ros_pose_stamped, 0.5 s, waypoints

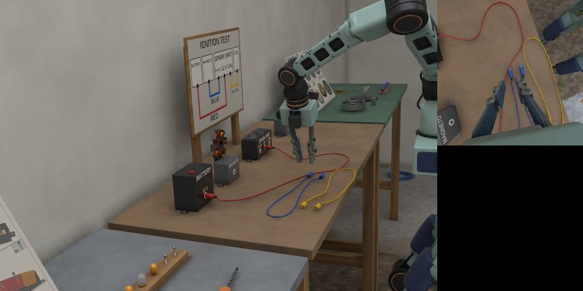R 412 96 939, -2 -30 -95, -100 7 0, 27. Base. Camera 7 1595 1414, 40 -87 -27, -91 -40 -7
pose: {position: {x: 0.4123, y: 0.0957, z: 0.9389}, orientation: {x: 0.675, y: -0.722, z: 0.104, w: 0.113}}
gripper: {position: 0.0275}
base: {forward: 0.0000, left: 0.0000, turn_left: 0.000}

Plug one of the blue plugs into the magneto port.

pose: {position: {x: 0.4063, y: 0.0840, z: 0.9330}, orientation: {x: 0.671, y: -0.725, z: 0.107, w: 0.115}}
